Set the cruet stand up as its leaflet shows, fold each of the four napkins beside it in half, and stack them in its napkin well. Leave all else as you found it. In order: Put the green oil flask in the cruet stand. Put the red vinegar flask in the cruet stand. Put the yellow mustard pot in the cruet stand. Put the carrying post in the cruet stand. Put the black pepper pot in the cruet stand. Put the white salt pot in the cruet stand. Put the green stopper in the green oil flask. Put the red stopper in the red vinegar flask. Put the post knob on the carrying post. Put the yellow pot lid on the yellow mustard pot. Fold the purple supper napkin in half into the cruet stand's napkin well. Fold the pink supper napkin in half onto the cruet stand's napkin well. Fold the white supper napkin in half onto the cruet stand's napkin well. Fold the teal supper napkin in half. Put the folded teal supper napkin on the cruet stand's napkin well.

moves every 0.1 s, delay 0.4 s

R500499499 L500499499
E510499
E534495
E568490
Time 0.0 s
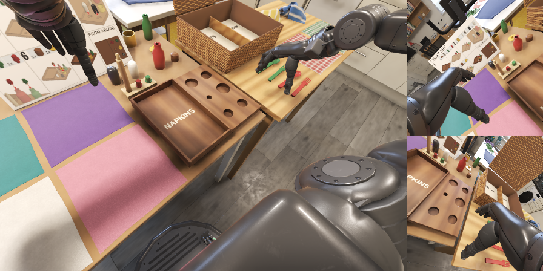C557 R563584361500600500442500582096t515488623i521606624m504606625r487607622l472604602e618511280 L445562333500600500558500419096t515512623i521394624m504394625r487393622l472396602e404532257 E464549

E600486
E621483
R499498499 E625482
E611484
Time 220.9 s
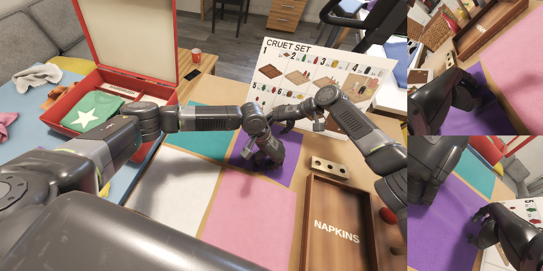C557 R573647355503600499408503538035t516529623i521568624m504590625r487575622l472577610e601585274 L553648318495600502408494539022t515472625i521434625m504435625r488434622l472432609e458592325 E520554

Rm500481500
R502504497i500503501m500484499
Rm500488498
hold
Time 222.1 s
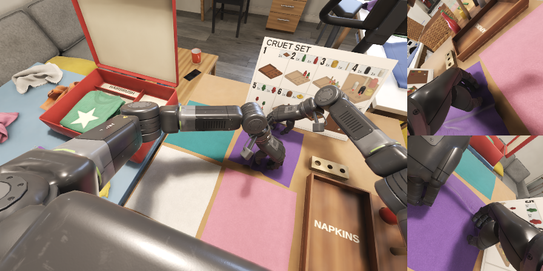C557 R573647355503600499408503538033t515522624i521573626m504567625r487572622l472574610e601585274 L554648318495600502408494539022t515472625i521434625m504435625r488434622l472432609e458592325 E520554

R501503498 Li500502500
Rt500505500i500494500m500495500r500494500l500496500
R502503498t500504500i500492499m500495500r500494500l500495500
Rt500504500i500497499m500495500r500494500l500495500
Rt500504500m500495500r500494500l500495500
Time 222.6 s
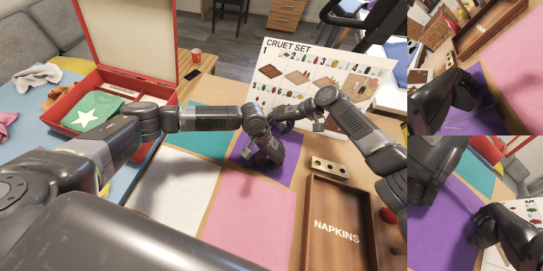C557 R573647355503600499408503539033t515523624i521572626m504570625r487571622l472574610e601585274 L553648318494600502408494539022t515472625i521435625m504435625r488434622l472432609e458592325 E520554

Rt500504500m500495500r500494500l500494500 Li500502500
Rt500504500i500499500m500494500r500494500l500494500
Rt500504500m500499500r500494500l500494500
Rt500504500r500494499l501494500
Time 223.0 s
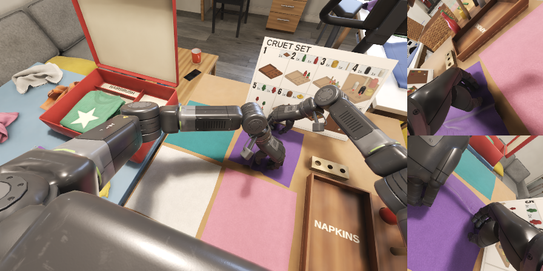C557 R573647355503600499408503538023t515529624i521570626m504563625r487563622l472567610e601585274 L554648318494600502408494539022t515472625i521435625m504435625r488434622l472432609e458592325 E520554

Rt500504500r500494499l501494500
Rt500504500r500494500l500494500
Rt500504500r500495500l500494499 Li500502500
Rt500504500l500494499
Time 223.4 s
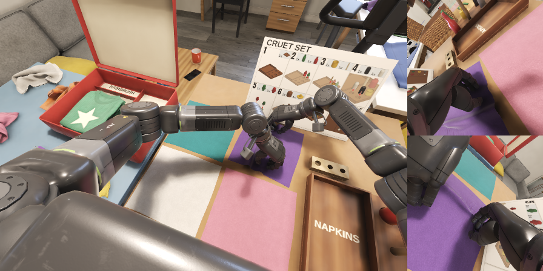C557 R573647355503600499408503538016t515533624i521569625m504561626r487556622l472560610e601585274 L554648318495600502408494539022t515472625i521435625m504434625r488434622l472432609e458592325 E520554

Rt500504500
Rt500505500l500498500
Rt500505500 Li500502500
Rt500505500
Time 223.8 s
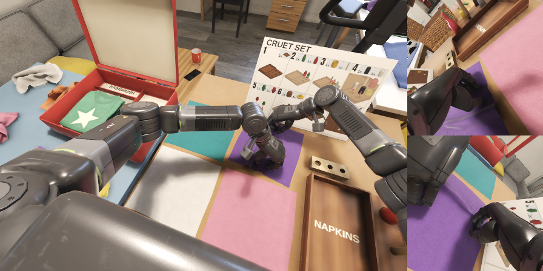C557 R573647355503600499408503538013t515538624i521570626m504562626r487549622l472553610e601585274 L554648318494600502408494539022t515472625i521435625m504434625r488434622l472432609e458592325 E520554

Rt500504500
Rt502516492i500489497m501493497r500512500l500512500
Rt504533482i499478494m501487495r500511500l500510500
Rt506541472i499472490m501485493r500508500
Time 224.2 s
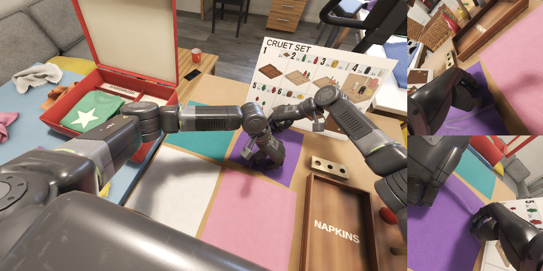C557 R573647355503600499408503538007t515543625i521570626m504562626r487547621l472549609e601585274 L554648318495600502408494539022t515472625i521435626m504434625r488434622l472432609e458592325 E520554

Rt504531479i499478492m500488495 Li500501500
R501502498t505527480i499477491m500493497
hold
R501502497t506525481
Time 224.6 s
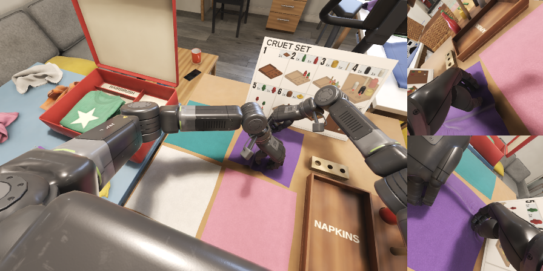C557 R573648355503600498408504538000t517557620i521564624m504557624r487555621l472557609e601585274 L554647318495600502408494539022t515472625i521435626m504434625r488434622l472432609e458592325 E520554

R501503497
hold
R501503497
Li500500499
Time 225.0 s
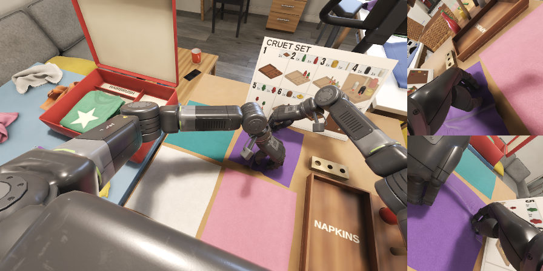C557 R573647355503600498408504539000t515562618i521565625m504551622r487557621l472559609e601585274 L554647318495600502408494539022t515472625i521435626m504434625r488434622l472432609e458592325 E520554

hold
hold
R502503496
Li500501500
hold
Lm500501500
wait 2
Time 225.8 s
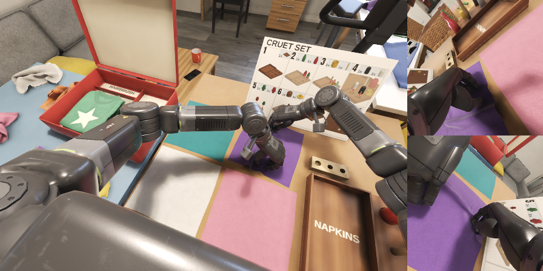C557 R573647354503600499408504539000t515563618i521565625m504551622r487557621l472559609e601585274 L553648318494600502408494539023t515472625i521434625m504434625r488434622l472432609e458592325 E520554

Lm499500501
Li500502501
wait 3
R501500497t505517488i499481493m500500499r500503501l500503501 L498500500500500500500
R501498497t501489503i499497499m500514503r500512501l499511502 L497497500500500499500t500501500i500500499m501499500r500499500l500499500
R500495500500500500500t500460508i499514501m500527504r500524501l500522501 L495495500500499498500t500507499i500494499m501493499r500493500l500494500
R498494502t500449507i500519501m500531504r501520500l499520500 L494494501499499498500t500512499i500487499m501488499r500488500l500489500
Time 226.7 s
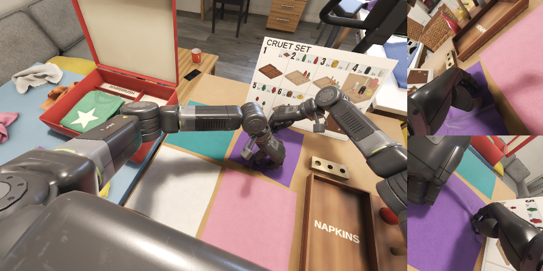C557 R573647354503600499408503539000t515563618i521565625m504550622r487557621l472559609e602585273 L554647318495600502408494539022t515472625i521435626m503435626r488434622l472432609e458592325 E520554

R496494502t499457504i500518500l500514499 L493495501t500516500i500482500m500484500r500484500l500484500
R496497501t500474499m500511499r500508499l501508498 L494497501500500499500t500514500i500486500m500487500r500487500l501489500
R497498500t500491499 L496498501
Rl501503499 Ll500497500
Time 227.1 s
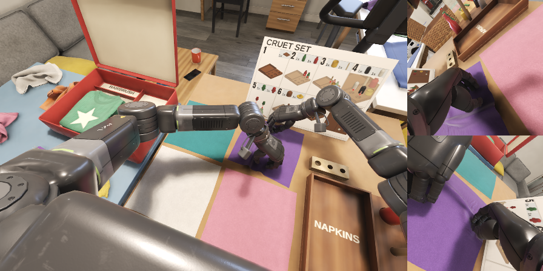C557 R573647354503600498408504539012t516543623i521571625m504568625r487573623l471575611e602585273 L552646318496600502408496538028t515475624i521432625m504431625r488431622l472429609e456592325 E520554

hold
hold
hold
R498500500 L500501499
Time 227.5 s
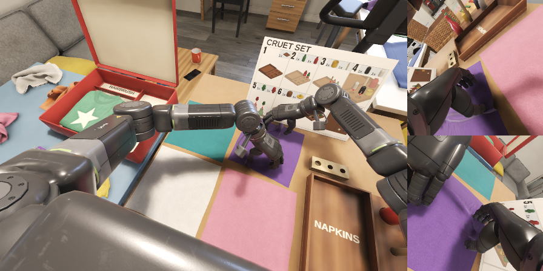C557 R572646355503600498408504539060t515509624i521584625m504584625r487584622l472586609e601585274 L550646319497600502408497538059t514490624i521416625m504416625r488416622l473415609e454592325 E520554

R498501501 L500503499
R497502501501500500500 L500504499499500500500
R498502501501500501500 L499504499
hold
R499500499
hold
